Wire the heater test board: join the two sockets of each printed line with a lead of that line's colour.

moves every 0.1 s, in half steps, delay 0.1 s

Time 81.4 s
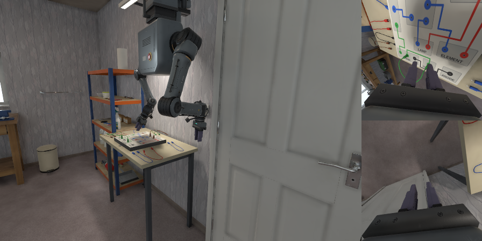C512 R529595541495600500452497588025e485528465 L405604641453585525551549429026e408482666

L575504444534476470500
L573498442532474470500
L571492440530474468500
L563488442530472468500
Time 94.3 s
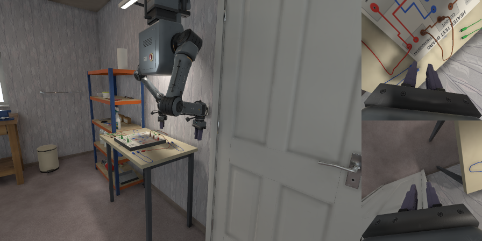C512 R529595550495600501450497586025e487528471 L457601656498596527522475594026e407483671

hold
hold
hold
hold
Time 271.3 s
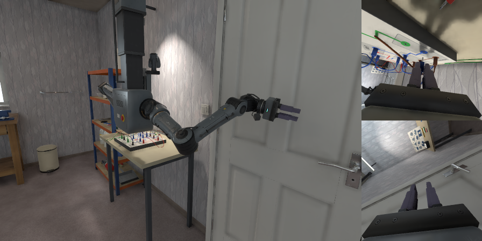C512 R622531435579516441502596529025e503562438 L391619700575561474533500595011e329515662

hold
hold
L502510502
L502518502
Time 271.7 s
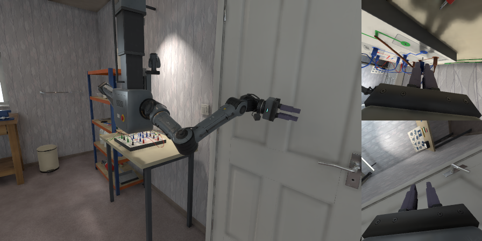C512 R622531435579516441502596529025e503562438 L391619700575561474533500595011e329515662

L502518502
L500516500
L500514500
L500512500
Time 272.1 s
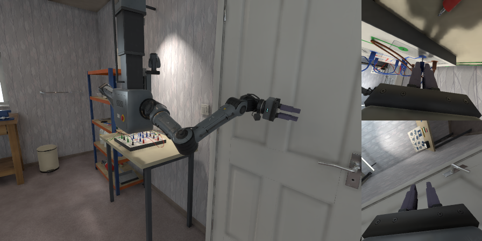C512 R622531435579516441502596529025e503562438 L391623701575561474533500595011e330517664

hold
L500506500
hold
hold
L500512500
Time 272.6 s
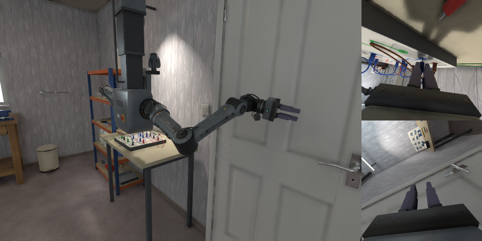C512 R622532435579516441502596529025e503562438 L391624701575561474533500594011e330518664

L500518498502500506500
L500520498
L498522498
L498522498500498504500
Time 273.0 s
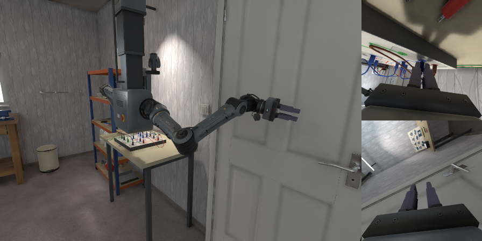C512 R622532435579516441502596529025e503562438 L391626701574561473534500594011e330519665

hold
hold
L500514498
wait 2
L500506500
L502498500
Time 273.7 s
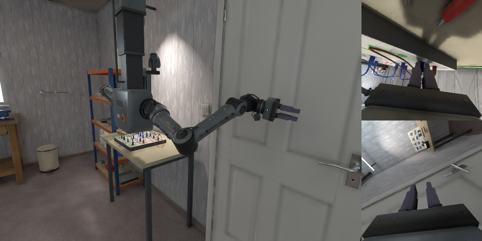C512 R622532435579516441502596529025e503562438 L391627701575561473533501594011e330520666

hold
hold
hold
L500498502500500498515
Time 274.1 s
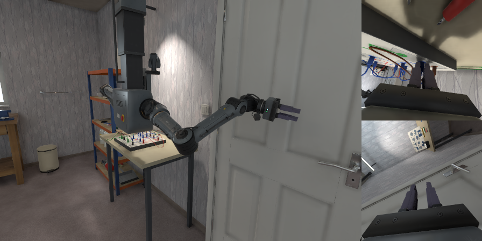C512 R622531435579516441502596529025e503563438 L391627701573563474533501594011e330519665

hold
hold
hold
hold
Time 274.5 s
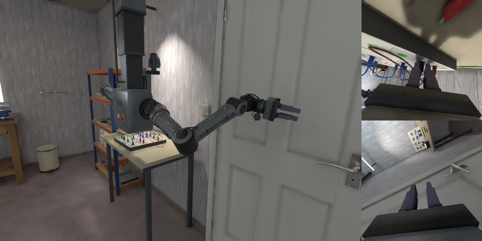C512 R622531435579516441502596529025e503562438 L391626701574563474533500594022e330519665

hold
L496494500
L482466506
L470436511
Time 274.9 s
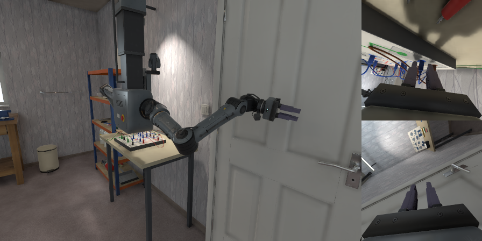C512 R622531435579516441502596529025e503562438 L391625701574562474533501594026e330519665

L470414513508506498500
L482404510516514494500
L502420504526522491500
L516442502536528489500
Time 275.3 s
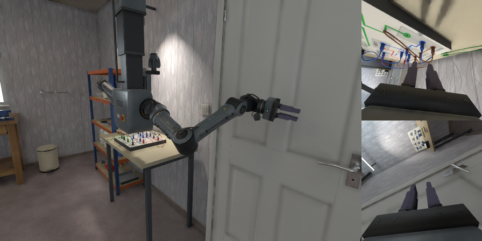C512 R622532435579516441502596529025e503562438 L385606704574563475539491591026e329507657

L520464500538532487500
L518482502540532487500
L514490502540532489500
L512492502540532489500
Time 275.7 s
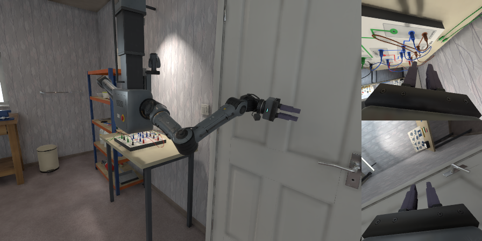C512 R622531435579516441502596529025e503562438 L389599704573564476557461572026e331500655

L510494500538534489500
L506494500538534489500
L504490502538534489500
L502490502538534491500
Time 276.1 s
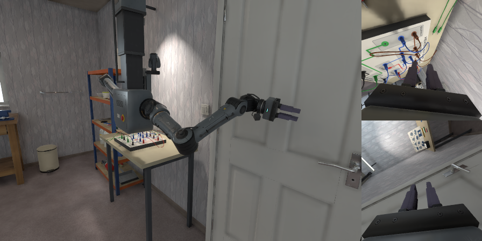C512 R622531435579516441502596529025e503562438 L391597704573565477567441544026e334497656

L500490500538534491500
L498490500538536491500
L494490502538536493500
L492494502536536493500
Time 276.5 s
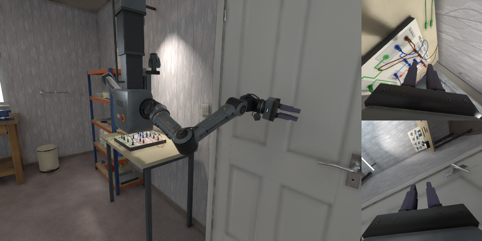C512 R622531435579516441502596529025e503562438 L391595704571567477569428505026e338493657

L490510500536538493500
L488526500536538493500
L484540500534538493500
L480548502534538493500
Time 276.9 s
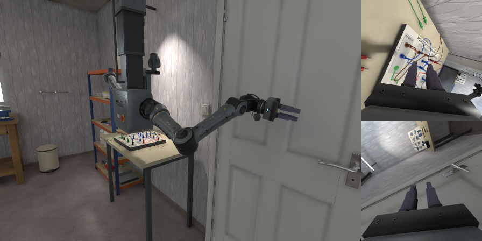C512 R622531435579516441502596529025e503562438 L388598704567570476559430461026e343491660

L476528513538534495500
L471500529542528497500
L467476541546522499500
L467464545548520501500
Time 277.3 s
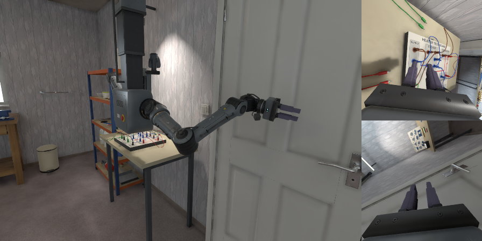C512 R622531435579516441502596529025e503562438 L383602709564575482543445428026e347492664

L473462539548520499500
L481464528548520497500
L492470508546524495500
L506476490544526491500
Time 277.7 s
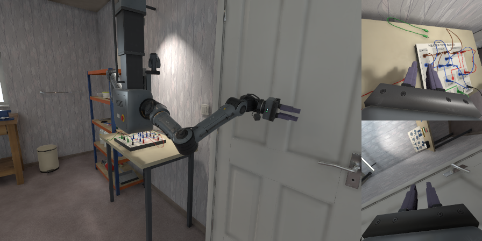C512 R622531435579516441502596529025e503562438 L377593716564577501529477407026e349485659

L529484467540528483500e500490488
L549492445535532477500e496496494
L568496430527530475500
L576498422519526472500
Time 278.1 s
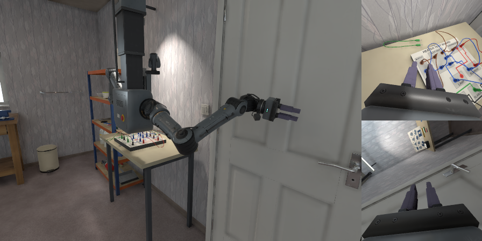C512 R622531435579516441502596529025e503562438 L385590707574566506506503400026e349483656

L572496428511522474500
L561494439507518478500
L535494465502510486500
L510498488
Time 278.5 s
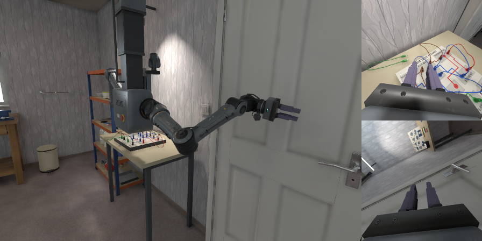C512 R622531435579516441502596529025e503562438 L399590694585553500493511401026e347484656

hold
hold
B496498496
B487493485
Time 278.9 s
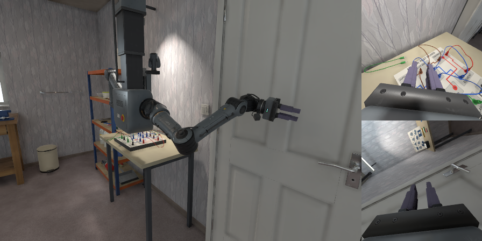C512 R621531435579516441502596529025e503562438 L400589692586551499492511401026e347485657

B474487469
B462482455
B453478446
B450476442
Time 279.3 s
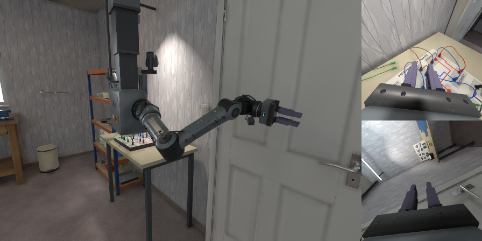C512 R601531401573516433506596528025e487562421 L408589681585551490481511402026e350485652

B450477443
B455479449
B465483459
B477489473
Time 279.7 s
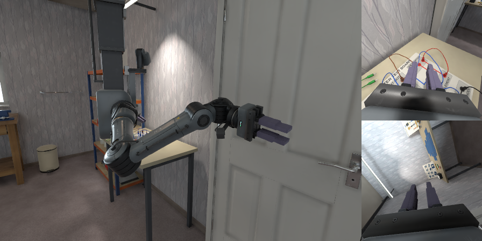C512 R564531356562516423510596527025e451562390 L416590662583551477467511406026e356485642

B490496488
hold
hold
hold
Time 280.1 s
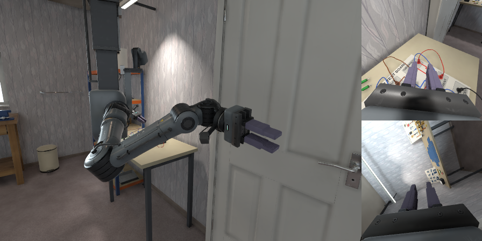C512 R551532344558516420511596527025e439562383 L419589657582551473462511408026e357485639

hold
hold
hold
hold
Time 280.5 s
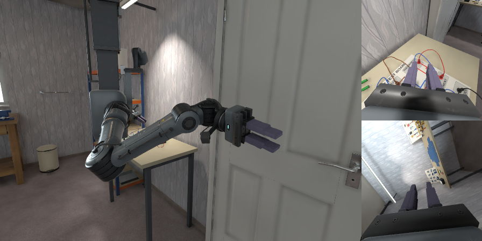C512 R551531344558516420511596527025e439562383 L419589657582551473462511408026e357485639

hold
hold
hold
hold
L499502502
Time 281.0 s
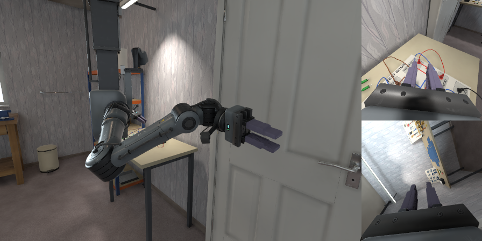C512 R551531344558516420511596527025e439562383 L419589657582551473462511408026e357485639

L490510509503502503500
L478524525507502508500e492506502
L462538542511504516500e484512503
L442550559514506521500e481518508
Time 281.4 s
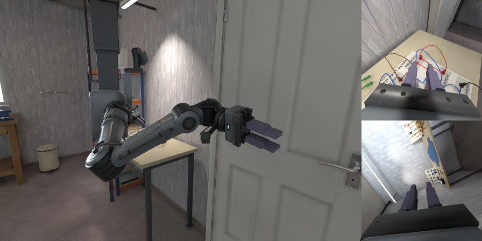C512 R551531344558516420511596527025e439562383 L415593661579556474460513409026e356486640

L426558574516506527500e480522510
L413562586517506530500e478526511
L401560594518506532500e479532513
L391552597514504533500e479532513
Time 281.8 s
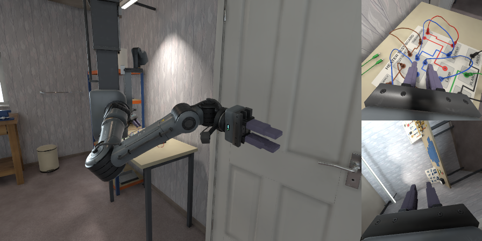C512 R551531344558516420511596527025e439562383 L398606678564573478453515413026e351491642

L386544594512502534500e481534514
L384534588510500533500e483534513
L390522578505498530500e485536513
L400512565504496526500e487534512
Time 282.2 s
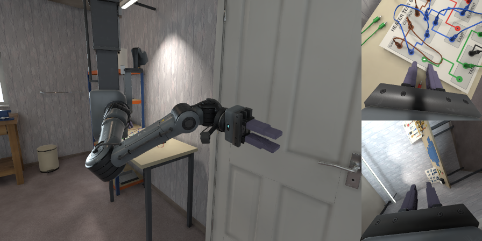C512 R551531344558516420511596527025e439562383 L373615698544588483449509415026e347499645

L413506551502494520500e491528511
L426500541499494517500e495526512
L444498529498494513500e496522507
L462498520498496509500e497516505
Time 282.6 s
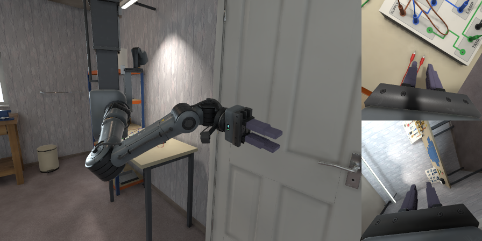C512 R551531344558516420511596527025e439562383 L355616709532594484452502413026e344506648

L476498511500498506500e501508504
hold
L498500501
hold
hold
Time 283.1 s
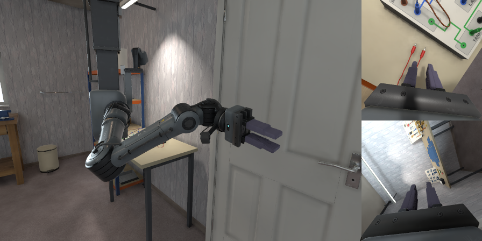C512 R551531344558516420511596527025e439562383 L350616711529595485453500412026e344509649

hold
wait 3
L518520490496498493504
L532540482490498482500
L534552482485500471500
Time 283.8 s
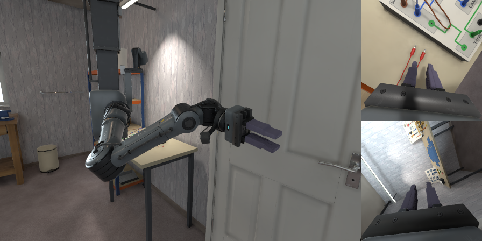C512 R551532344558516420511596527025e439562383 L353619710533593483454500411026e344510649

L527554486482500466500
L518550490483498470500
L509542495489498476500
L506536498494500485500
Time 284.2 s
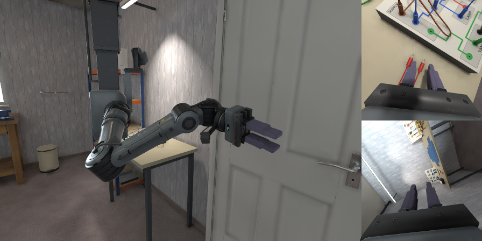C512 R551531344558516420511596527025e439562383 L358630707553580472454499411030e340528652

L504530499
L502524499
L500516500
L498508501
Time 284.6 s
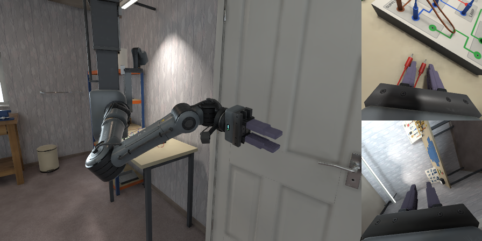C512 R551531344558516420511596527025e439562383 L359635707557577470454500411030e340537653

hold
hold
hold
L500500500500500500470
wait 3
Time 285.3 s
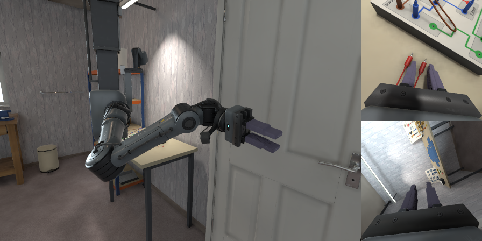C512 R551531344558516420511596527025e439562383 L358637707556577470454500411030e340538653

hold
hold
hold
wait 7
L500486500
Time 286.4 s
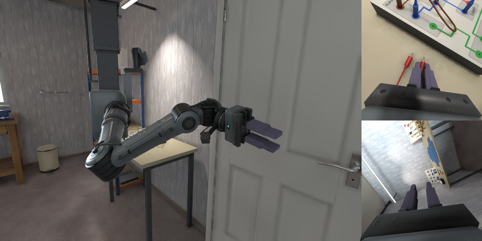C512 R551531344558516420511596527025e439562383 L358636707556577470454500411012e340538653

L501458498
L501440496504500505500
L503438495506500515500
L506440492510500520500
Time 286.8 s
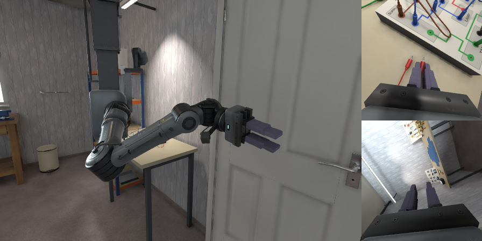C512 R551531344558516420511596527025e439562383 L359629706555579472454500411012e339529652

L509440489513500523500e503410474
L512434484516496533500e503402462
L518432476518492540500e511394451
L525438465519492544500
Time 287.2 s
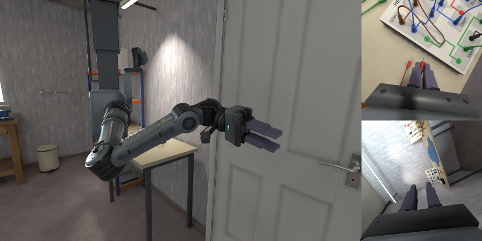C512 R551531344558516420511596527025e439562383 L360617704542589479455500411012e339508645

L532450453519490544500
L541464440519488542500
L547474432517488543500
L549482425514488542500e541462490
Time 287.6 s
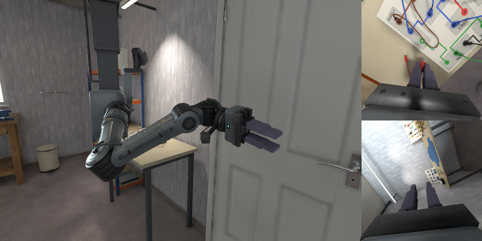C512 R551531344558516420511596527025e439562383 L366604695510599496462500408012e345487634

L552488422512488540500e542482508
L554492421512486540500
L555498423510486541500
L554500430510486541500
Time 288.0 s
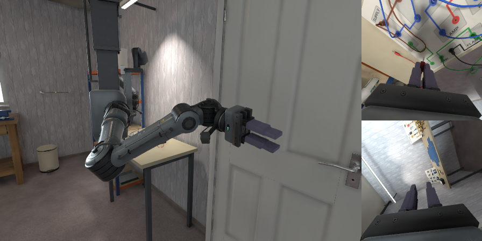C512 R551532344558516420511596527025e439562383 L377600679478597507471501404012e356481635

L550500435508486541500
L546500443508484541500e636530543
L542502450508484539500e643534531
L539506455506482540500e643542518
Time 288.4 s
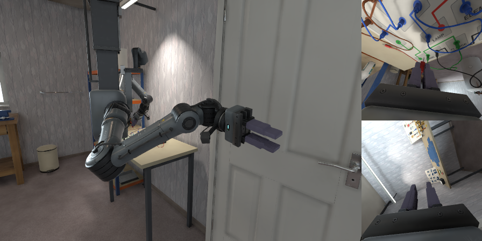C512 R551531344557516420511596527025e439562383 L388600663447584510481500402012e383485646

L536514460503480539500e643552506
L528536467501480531500
L518566476500482515500
L507574488499486502500
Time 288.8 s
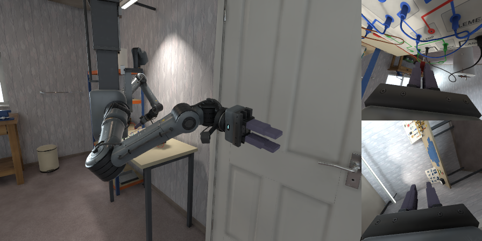C512 R551531344558516420511596527025e439562383 L397604653422562503497501400012e413497648

L501562496
L500544500
L500530500
L500516500
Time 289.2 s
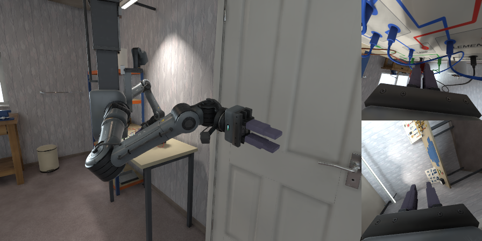C512 R551532344558516420511596527025e439562383 L398617651421561498503500400012e420508651

L500506500
hold
hold
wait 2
L500508500
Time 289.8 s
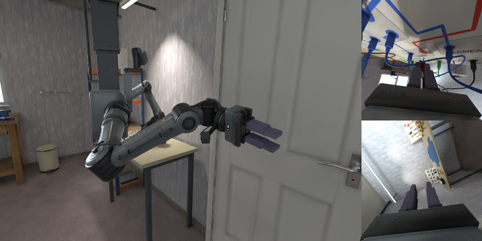C512 R551531344558516420511596527025e439562383 L398620651421562498503500400012e420509652

L501518498
L501518498
L499514498
L500514500
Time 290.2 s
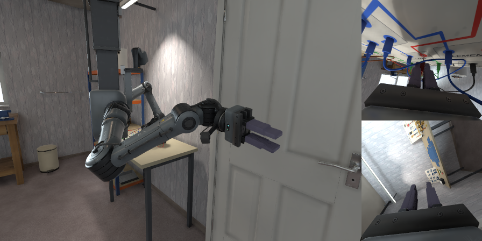C512 R551531344558516420511596527025e439562383 L398622651421561498503500400012e422512652

L500512500
L500514500
hold
hold
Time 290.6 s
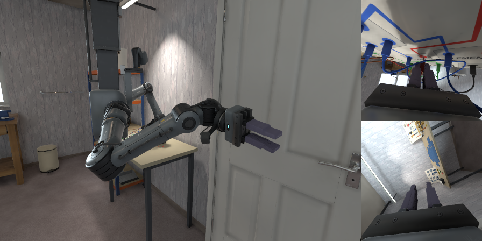C512 R551532344558516420511596527025e439562383 L398623651420560497503500400012e424513652

L500504500
L500496500
L502494501
L506494500
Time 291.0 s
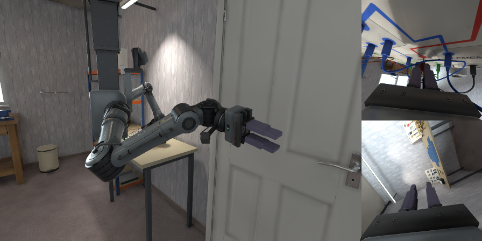C512 R551532344558516420511596527025e439562383 L398623651421561498503500400012e422512652

L506498500
L502502499
L500506500
L500508500
